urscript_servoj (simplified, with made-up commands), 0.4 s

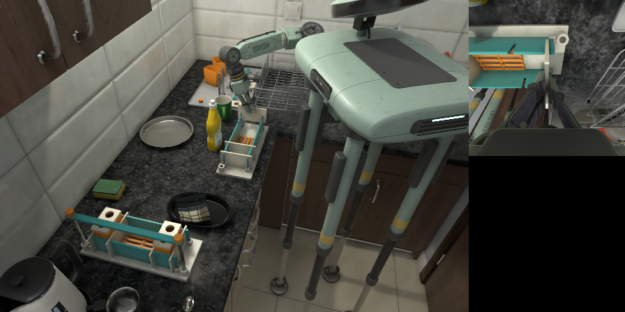R joints 11 111 -84 117 127 -101 45, 451 243 123, -18 -33 -93, 88 -48 0, 4. Torso joints 612. Base. Camera -719 579 907, 74 -17 -65, -22 -98 0
servoj([0.1999, 1.9450, -1.4655, 2.0364, 2.2202, -1.7671, 0.7875])
rq_move(247)
set_torso([0.612])
set_base([0.000, 0.000, 0.0000])

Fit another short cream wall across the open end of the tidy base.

servoj([0.1973, 1.9290, -1.4843, 2.0472, 2.1979, -1.7525, 0.7917])
rq_move(255)
set_base([0.000, 0.000, -0.0002])
